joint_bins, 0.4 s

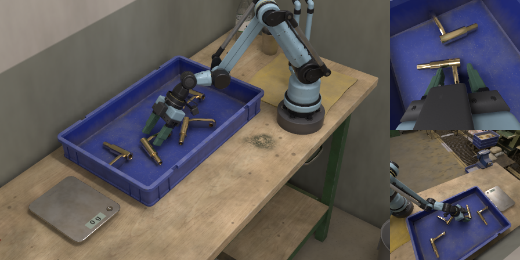R joints -2 34 147 16 54 -32, 501 67 42, 58 25 -78, 47 -88 7, 56. Camera 517 1481 1213, -8 -77 -63, -99 12 -1

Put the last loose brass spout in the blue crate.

128 102 101 128 128 128 255
